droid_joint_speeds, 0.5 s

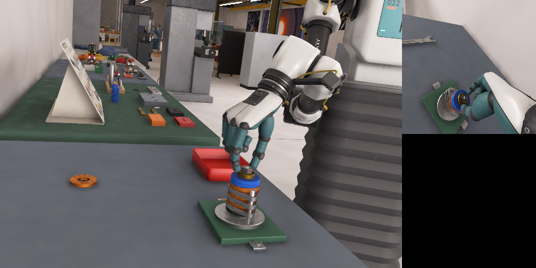R joints 19 4 98 -20 -88 36, 506 -318 118, 0 0 -100, 75 -66 0, 15, tips 15 26 124, 15 68 125, 7 43 74, -10 40 66, -21 39 60. Torso joints 414. Base. Camera 1173 -292 333, -95 -17 -25, -20 97 11

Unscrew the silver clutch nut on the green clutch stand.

[0.10, -0.11, -0.18, -0.34, -0.12, 0.43, 0.86, -0.001, 0.005, 0.000, 0.000, -0.003, -0.001, 0.000, 0.000, 0.000, 0.000, 0.000, 0.000, 0.000, 0.000, 0.000, 0.000, 0.000, 0.000, 0.000]
